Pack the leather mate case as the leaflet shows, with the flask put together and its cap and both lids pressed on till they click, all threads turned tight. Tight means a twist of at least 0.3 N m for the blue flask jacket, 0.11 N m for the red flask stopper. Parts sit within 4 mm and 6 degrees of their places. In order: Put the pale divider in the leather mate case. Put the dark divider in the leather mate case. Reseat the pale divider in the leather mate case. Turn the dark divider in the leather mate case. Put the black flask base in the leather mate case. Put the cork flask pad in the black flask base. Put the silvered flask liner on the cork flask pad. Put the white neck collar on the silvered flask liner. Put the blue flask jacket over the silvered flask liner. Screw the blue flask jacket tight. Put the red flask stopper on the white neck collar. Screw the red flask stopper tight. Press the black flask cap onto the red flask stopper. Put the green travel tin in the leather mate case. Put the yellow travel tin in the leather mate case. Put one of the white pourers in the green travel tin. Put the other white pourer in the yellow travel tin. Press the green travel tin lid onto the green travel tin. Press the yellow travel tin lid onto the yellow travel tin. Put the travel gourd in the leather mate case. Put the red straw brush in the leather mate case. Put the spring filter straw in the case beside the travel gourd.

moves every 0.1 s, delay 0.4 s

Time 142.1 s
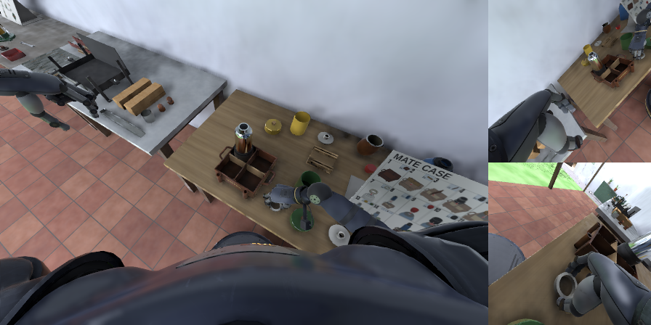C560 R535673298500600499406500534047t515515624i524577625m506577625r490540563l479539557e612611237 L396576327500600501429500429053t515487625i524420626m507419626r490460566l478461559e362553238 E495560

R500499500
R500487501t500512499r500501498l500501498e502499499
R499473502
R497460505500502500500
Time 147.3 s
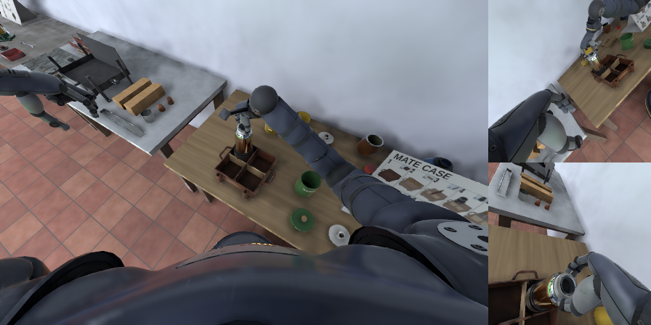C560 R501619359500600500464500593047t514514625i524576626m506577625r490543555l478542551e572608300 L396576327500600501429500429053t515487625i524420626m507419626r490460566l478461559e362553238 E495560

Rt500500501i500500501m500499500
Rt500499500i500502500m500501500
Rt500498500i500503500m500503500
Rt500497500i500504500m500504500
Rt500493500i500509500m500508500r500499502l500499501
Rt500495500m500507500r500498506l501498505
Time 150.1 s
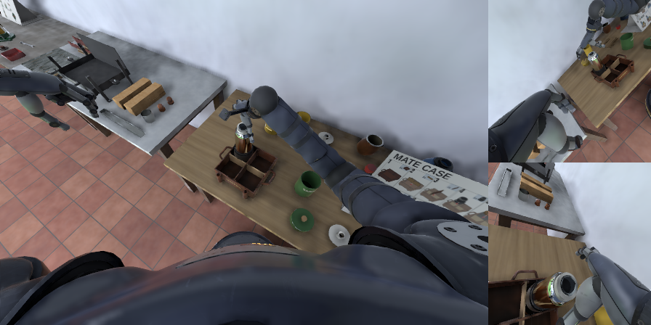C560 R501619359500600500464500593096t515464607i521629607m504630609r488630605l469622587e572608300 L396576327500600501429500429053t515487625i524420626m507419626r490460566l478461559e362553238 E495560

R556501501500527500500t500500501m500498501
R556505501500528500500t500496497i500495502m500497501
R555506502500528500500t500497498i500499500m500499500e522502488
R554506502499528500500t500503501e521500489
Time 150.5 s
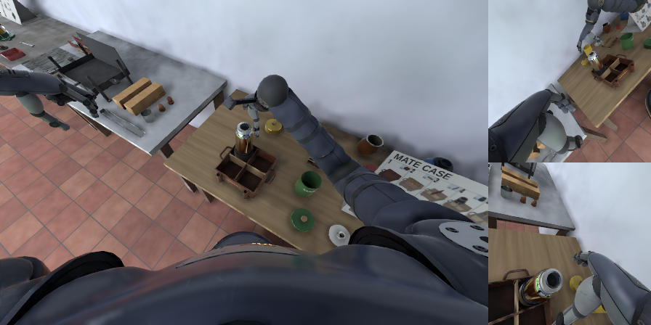C560 R511611359500600501480499598096t515477617i521616619m504617620r488617616l472613596e574606301 L396576327500600501429500429053t515487625i524420626m507419626r490460566l478461559e363553238 E495560

R554506501499528500500t500505502i500499500m500499500e518500489
R555507501500527500500t500501500i500501500m500501500e517500489
R556507501500526499500t500501500m500500501
R555506500500525499500t500505502i500499501m500499501e520496491
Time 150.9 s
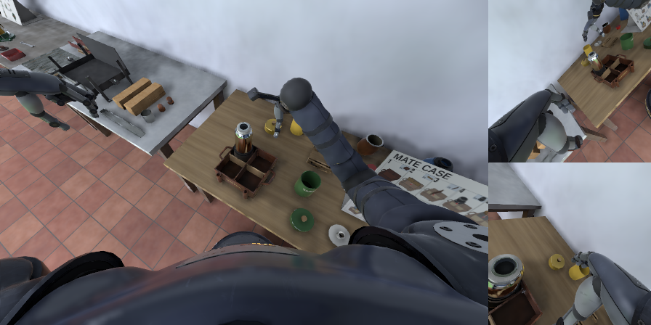C560 R538612360499600500527500596096t515477617i521613620m504614621r488615617l472612596e586608294 L396576327500600501429500429053t515487625i524420626m507419626r490460566l478461559e363553238 E495560

R554505498500524499500t500501501i500501500m500500499l500500501e533483493
R554506497499522500500m500501499e539477492
R555506495499520500500i500501499e533482488
R555506494500519500500e524489485
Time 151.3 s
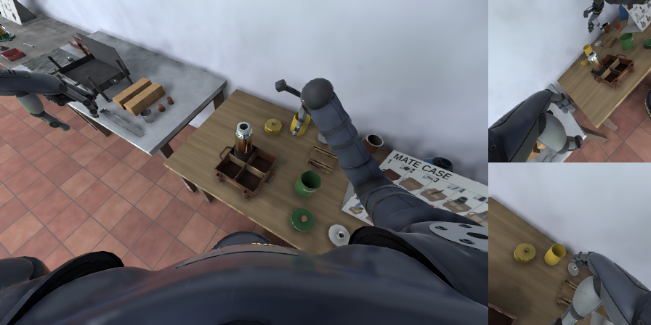C560 R562614360499600501563500578096t515481619i521613620m504614621r488615617l472612596e594608289 L396576327500600501429500429053t515487625i524420626m507419626r490460566l478461559e362553238 E495560

R554505493500518500500e520492483
R553506492500516499500
R553506491500514499500
R554506490500513500500
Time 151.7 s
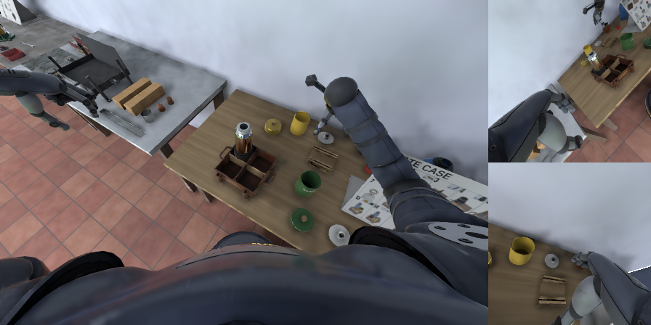C560 R586616358499600500584500554096t515480619i521614620m504614621r488615617l472612597e608601283 L396575327500600501429500429053t515487625i524420626m507419626r490460566l478461559e362553238 E495560

R554506489500512500500
R553506488500511499500
R553505487500510499500e517487482
R553505487500509500500e517486482
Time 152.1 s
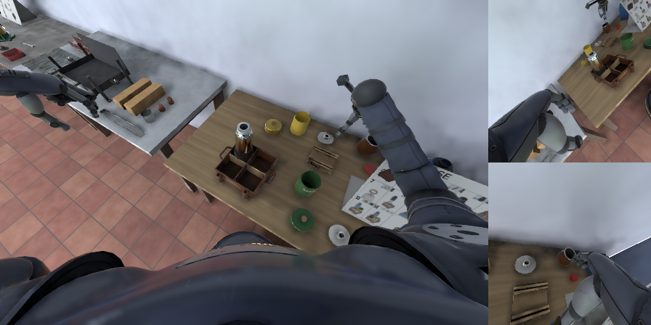C560 R607619354499600500593500536096t515480619i521614619m504614621r488615617l472612597e615599277 L396576327500600501429500429053t515487625i524420626m507419626r490460566l478461559e362553238 E495560

R553505486500508500500
R552506485500507499500
R552505485500507499500
R552506484500506500500
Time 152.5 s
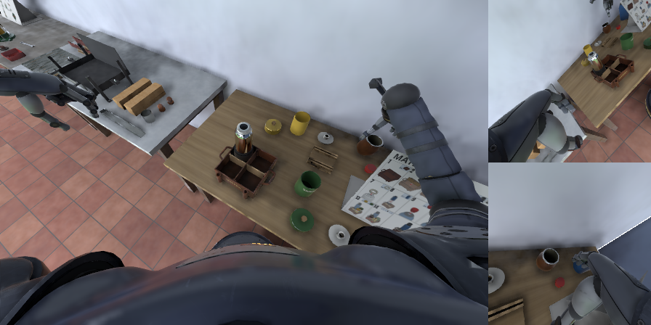C560 R631621349500600500598500520096t515480619i521614619m504614621r488615617l472612597e622595268 L396576327500600501429500429053t515487625i524420626m507419626r490460566l478461559e362553238 E495560

R552506483500505500500
R552505483500504499500
R551505483500503499500e508488492
R551506483499503499500e507487495
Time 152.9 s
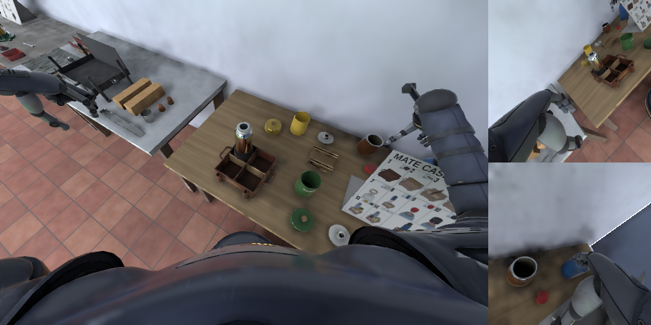C560 R654622342499600500600501509096t515480619i521614619m504614621r488615617l472612597e627590261 L396575327500600501429500429053t515487625i524420626m507419626r490460566l478461559e362553238 E495560

R551505483500503499500
R545504485500503499500
R534505487500502499500
R521503492500502499500
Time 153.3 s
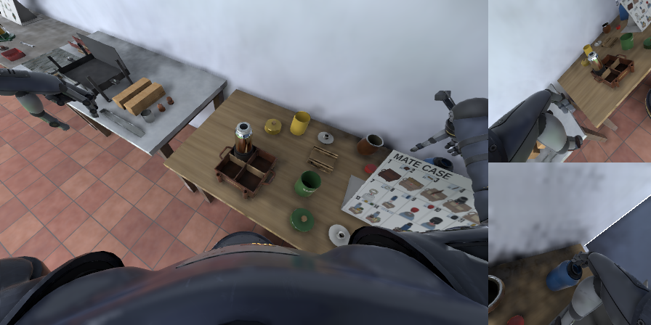C560 R677624335499600500600501504096t515480619i521614619m504614621r488615617l472612597e630585256 L396575327500600501429500429053t515487625i524420626m507419626r490460566l478461559e362553238 E495560

R509501497
hold
hold
hold
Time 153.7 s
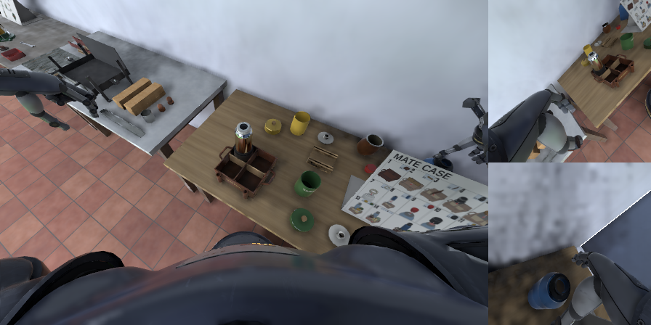C560 R695626328499600500600501500096t515480619i521614619m504614621r488615617l472612597e632582256 L396576327500600501429500429053t515487625i524420626m507419626r490460566l478461559e362553238 E495560

R499512500500499500500
R499523499
R499531499
R500534500
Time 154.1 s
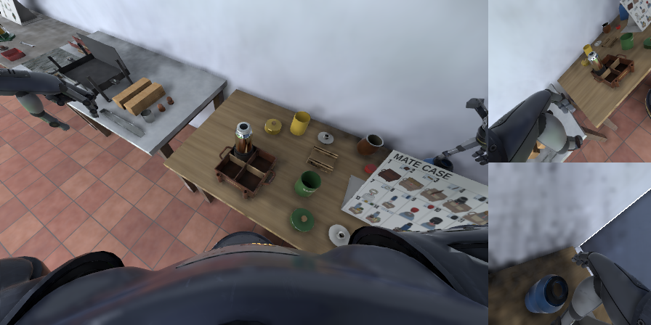C560 R696626328500600500600500499096t515480619i521614619m504614621r488615617l472612597e632581257 L396576327500600501429500429053t515487625i524420626m507419626r490460566l478461559e362553238 E495560

R500534501
R500532501
R500525500
R500518500
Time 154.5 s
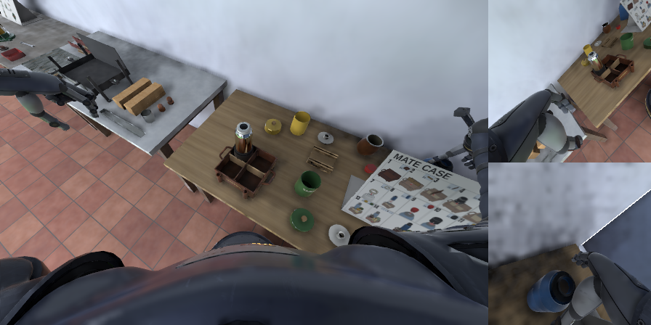C560 R695636328500600500600500500096t515480619i521614619m504614621r488615617l472612597e630585257 L396576327500600501429500429053t515487625i524420626m507419626r490460566l478461559e362553238 E495560

R499510500
hold
hold
Rt500505502i500497502m500496502r500496503l500497502
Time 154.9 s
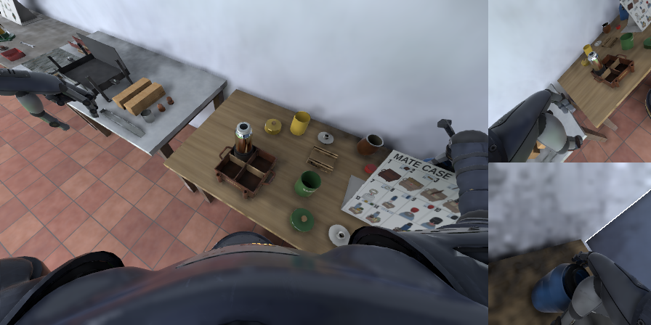C560 R696648328500600500600500500096t515480619i521614619m504614621r488615617l472612597e627590260 L396576327500600501429500429053t515487625i524420626m507419626r490460566l478461559e362553238 E495560

Rt500506503i500496502m500495503r500495503l500496503
R501501500i500496503r500494503l500496503
Rt500503502i500496503m500496503r500494502l500496503
Rt500503502i500495503m500496502r500495501l500494504
Rt500504502i500493503m500495502r500496501
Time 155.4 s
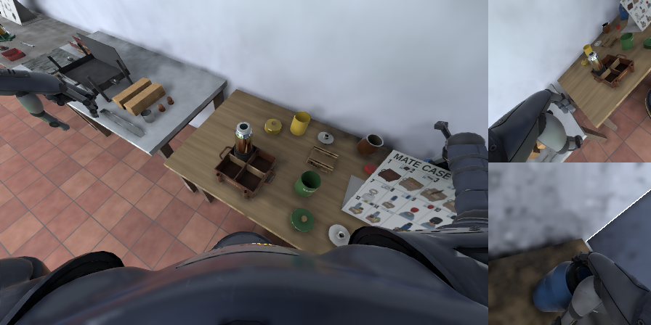C560 R695650328500600500600500500096t515481619i521613620m504614621r488614618l472611598e627591260 L396576327500600501429500429053t515487625i524420626m507419626r490460566l478461559e362553238 E495560

Rt500505502i500494502m500495501r500494500l500496502
Rt501500500i499500500m500495500r500494500l501496502
Ri500501500m500496500r500495500l501500500
Rm500496499r500494500l500502499
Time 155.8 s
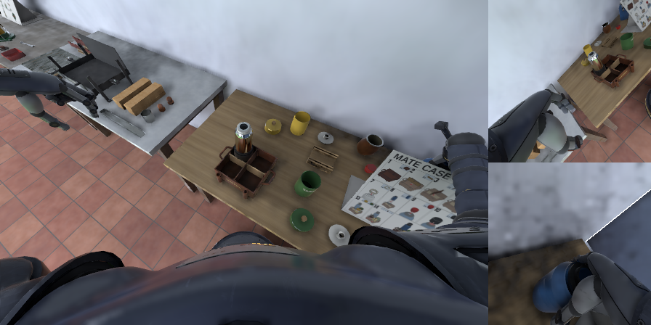C560 R696650328500600500600500500096t515486622i521608623m504608625r488606621l472605602e626591261 L396576327500600501429500429053t515487625i524420626m507419626r490460566l478461559e362553238 E495560

Rm500495500r500494500l499500500
Rm500495500r500495500l500496502
Rm500495500r500494500l500495502
Rm499500500r499500500l500498501
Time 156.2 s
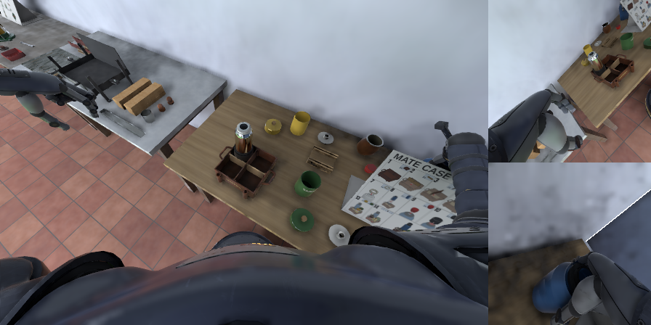C560 R696650328500600500600500500096t515486623i521606624m504601625r488599621l472600604e627591261 L396576327500600501429500429053t515487625i524420626m507419626r490460566l478461559e362553238 E495560

Rt500512503i500495501m500498500r500505500l500501499
Rt500523505i499489503m500495500
Rt500530504i499486503m500491500
Rt500525503m500489500
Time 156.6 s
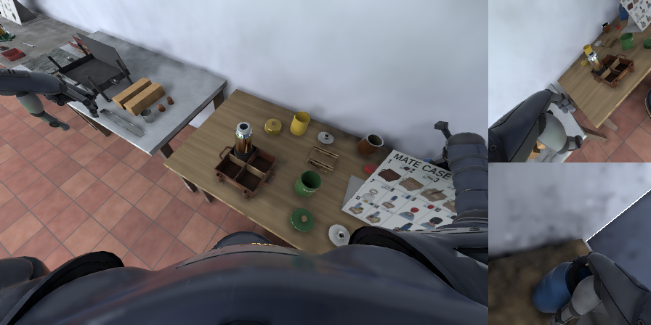C560 R696650328500600500600500500096t516487623i521606624m504596625r488591621l473594607e626591261 L396576327500600501429500429053t515487625i524420626m507419626r490460566l478461559e362553238 E495560

Rt500527503i499482504m501483499r500496500l499500500
hold
Ri500482504
R499500500500499500500
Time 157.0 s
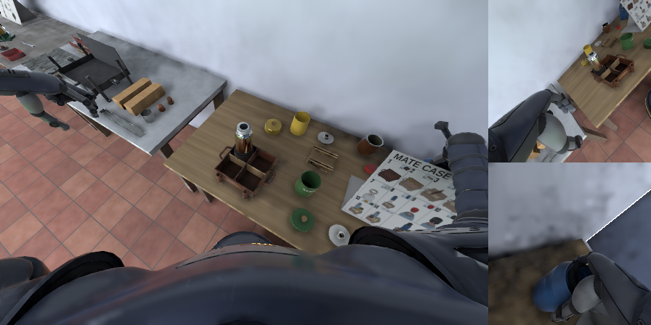C560 R696650328500600500600500500090t516495625i521602625m503598625r488596621l473594608e627591261 L396576327500600501429500429053t515487625i524420626m507419626r490460566l478461559e362553238 E495560

R494491502500498500500t500529503m500486499
R486480505500496500500
R472475510500491500500e508491482
R458477513500486501500
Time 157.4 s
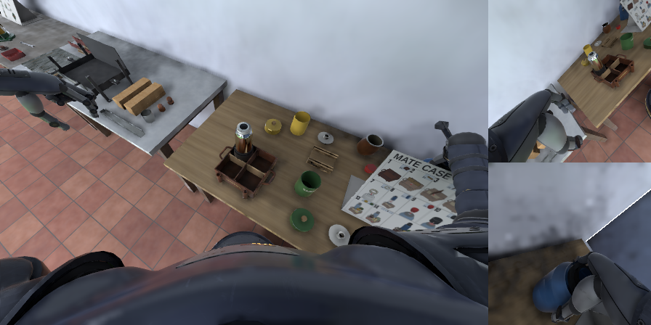C560 R696649328500600500600500500091t515493624i521602625m504596625r488593621l473591608e627591261 L396576327500600501429500429053t515487625i524420626m507419626r490460566l478461559e362553238 E495560

R451480516500484501500
R450482517500484500500t502528503i498483503m501486499
R450483517499484500500
R450483517499484501500
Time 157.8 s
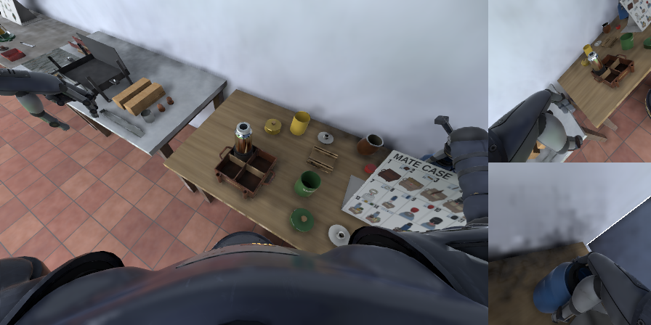C560 R689643331501600500600499508091t515493624i522602625m503595625r488592621l473591608e628589255 L396575327500600501429500429053t515487625i524420626m507419626r490460566l478461559e362553238 E495560

R450483517500484501500e502496501
R449483517500484501500e503494504
R449483517500484501500
R450482517500484501500
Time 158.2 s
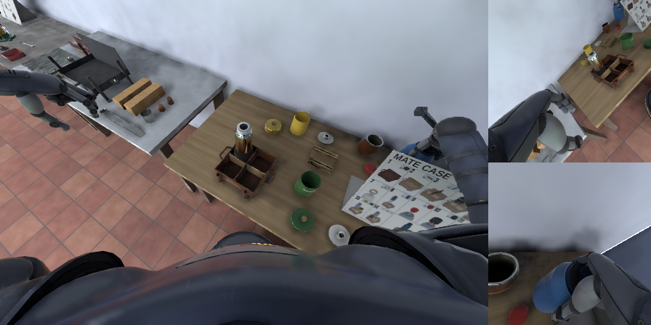C560 R667634338501600500595499531089t516494625i521601626m503596625r488592621l473591608e630589250 L396576327500600501429500429053t515487625i524420626m507419626r490460566l478461559e362553238 E495560

R450482516500483500500
R450483515500483500500
R450483513500484501500
R449482512501484501500t499527503
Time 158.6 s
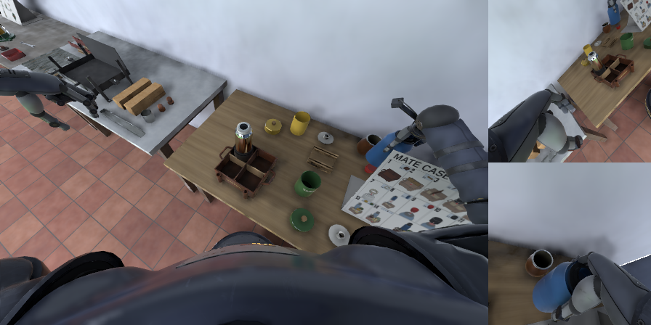C560 R645626345500600500585500553089t516494625i521600626m503596625r488592621l473592608e630587251 L396576327500600501429500429053t515487625i524420626m507419626r490460566l478461559e362553238 E495560

R449482511500484501500
R449483510500484500500
R448483509500484500500
R448483508500484501500
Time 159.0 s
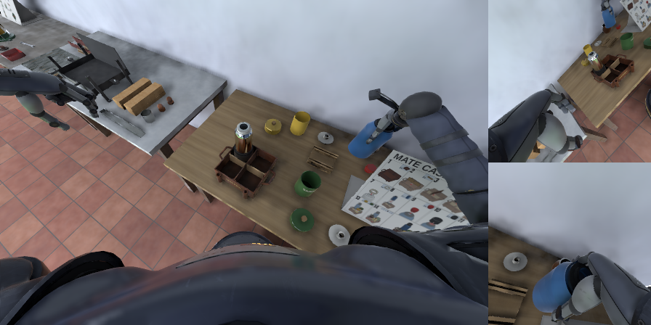C560 R620617352500600500567500575089t516494625i521600626m503596625r488592621l473592608e629587260 L396576327500600501429500429053t515487625i524420626m507419626r490460566l478461559e362553238 E495560

R448482507500484501500
R448482506500484501500
R449483505500484500500
R448483503500484500500
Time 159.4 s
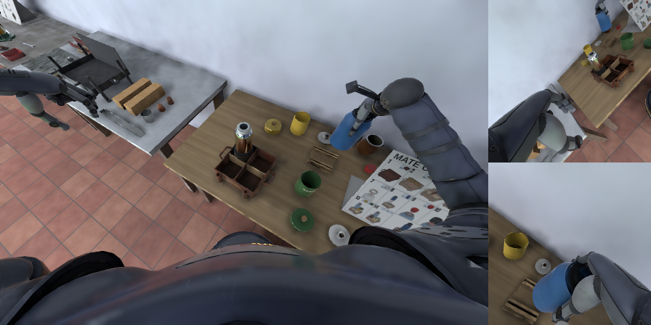C560 R597609357501600500546500589090t515493624i521600626m503596625r488592621l473592608e624590271 L396576327500600501429500429053t515487625i524420626m507419626r490460566l478461559e362553238 E495560

R448483502500484501500
R448483501500484501500
R448482500500484500500
R448482500500484500500
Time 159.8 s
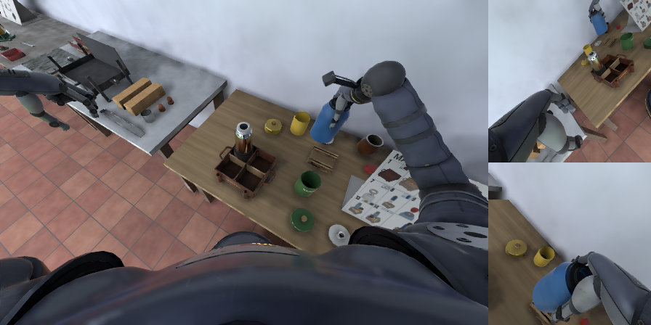C560 R577602359501600500526500597090t515493624i521600626m503596625r488592621l473592608e617592281 L396576327500600501429500429053t515487625i524420626m507419626r490460566l478461559e362553238 E495560

R447483499500484501500
R447483499500484501500e472489528
R448483499500484500500e478480527
R449483499500484500500e475480526
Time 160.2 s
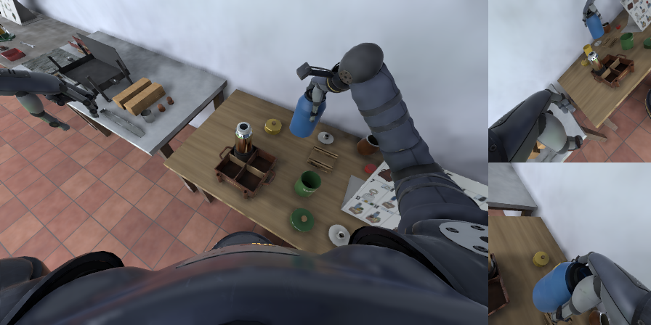C560 R554594360501600500502500600090t515493624i521600626m503596625r488592621l473592608e606592295 L396576327500600501429500429053t515487625i524420626m507419626r490460566l478461559e362553238 E495560

R448484499500484501500e468485524
R448486498500484501500
R450498498501485501500
R456512499501487500500
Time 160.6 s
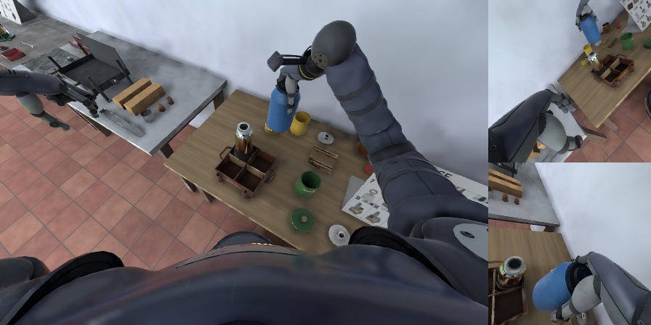C560 R531587359501600500477501597090t515493624i521600626m503596625r488592621l473592608e594587307 L396576327500600501429500429053t515487625i524420626m507419626r490460566l478461559e362553238 E495560

R473522499500492500500
R490525500500497501500
R499517500500499501500
hold
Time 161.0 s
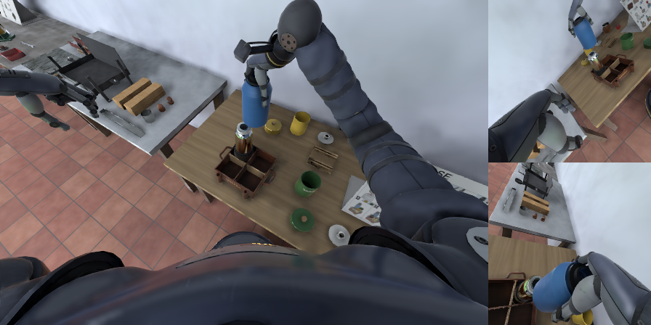C560 R508582359500600500455500589090t515493624i521600626m503596625r488592621l473592608e580583316 L396576326500600501429500429053t515487625i524420626m507419626r490460566l478461559e363553238 E495560

R501501499
hold
R500503500
R501511500
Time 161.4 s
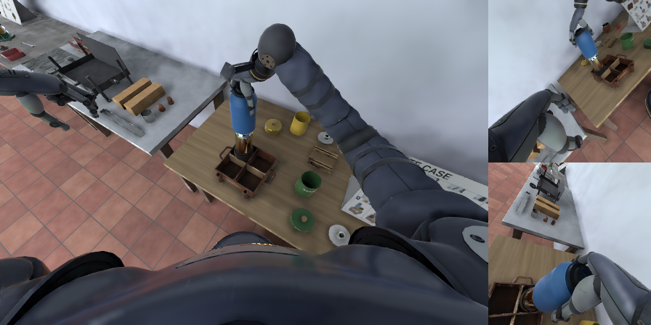C560 R500590359500600500448500585090t515493624i521600626m503596625r488592621l473592608e576587315 L396576327500600501429500429053t515487625i524420626m507419626r490460566l478461559e362553238 E495560

R501522499501500501500
R500531499
R500536500t499526503i500485503m501485500
R500538500
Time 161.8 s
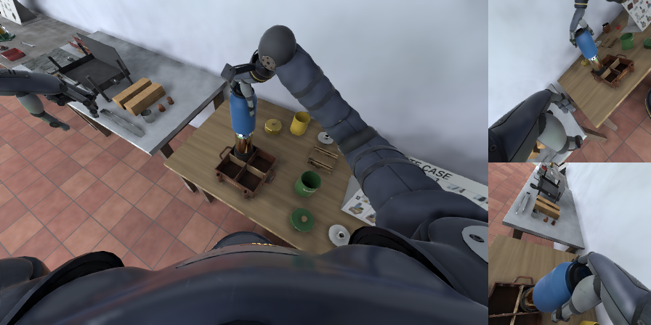C560 R501591359500600500448500585090t515493624i521600626m503596625r488592621l473592608e577587315 L396576327500600501429500429053t515487625i524420626m507419626r490460566l478461559e363553238 E495560

R500538500
R500534500
R501530500
R500524499
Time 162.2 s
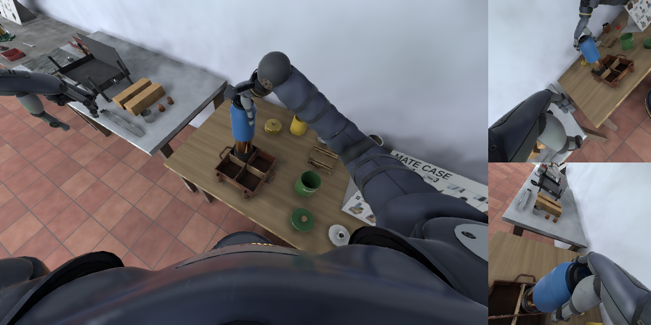C560 R501605359499600501448499585090t515493624i521601626m504596626r488592621l473592608e580596308 L396576327500600501429500429053t515487625i524420626m507419626r490460566l478461559e362553238 E495560

R500518499
R500510500
Rt501526503
hold
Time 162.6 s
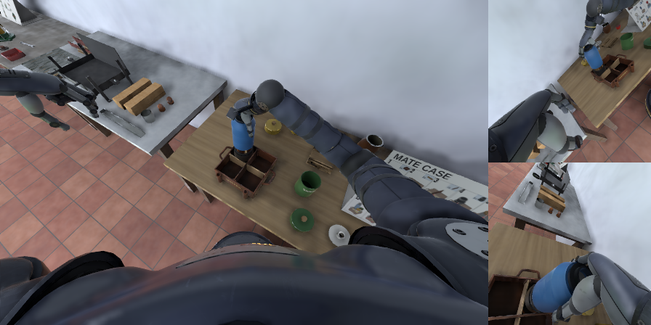C560 R501619359500600501448499585090t515493624i522601626m504596626r488592621l473592608e581601303 L396576327500600501429500429053t515487625i524420626m507419626r490460566l478461559e362553238 E495560

hold
hold
R500503500
R500506500
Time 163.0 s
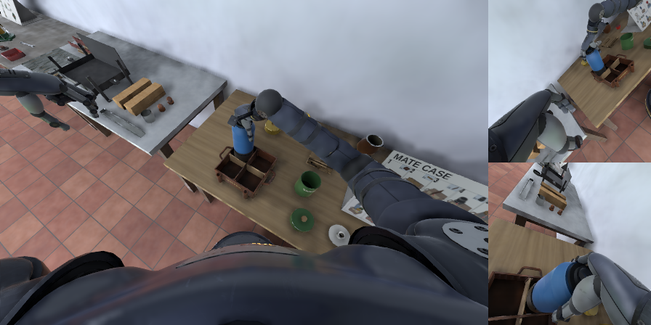C560 R501623359500600501448499585090t515494625i522601626m504596626r488592621l473592608e581602302 L396576327500600501429500429053t515487625i524420626m507419626r490460566l478461559e362553238 E495560

R500508499
R500507500
Rt502525503i498484503
hold
hold
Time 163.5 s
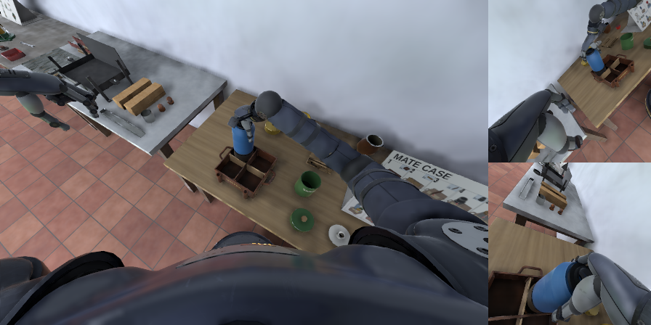C560 R501625359499600501448499585090t515494624i522601626m504596626r488592621l473592608e581603302 L396576327500600501429500429053t515487625i524420626m507419626r490460566l478461559e362553238 E495560

Rt502528503i499483503e506491506
Re513479513
Re516471516
R500502499e515468516
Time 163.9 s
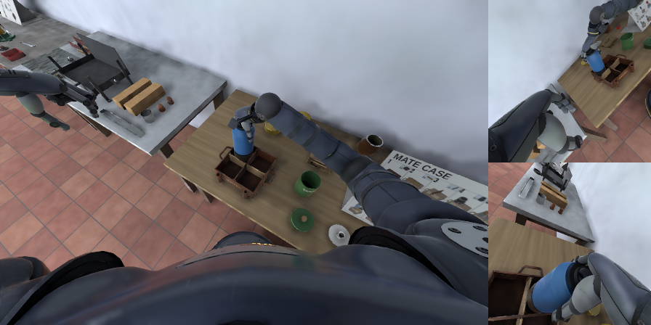C560 R501625359499600501448499585090t515493624i521601626m504595626r488592621l473592608e581603302 L396576327500600501429500429053t515487625i524420626m507419626r490460566l478461559e362553238 E495560

Re513467515
Re510466514
Re508466513
Re507466512
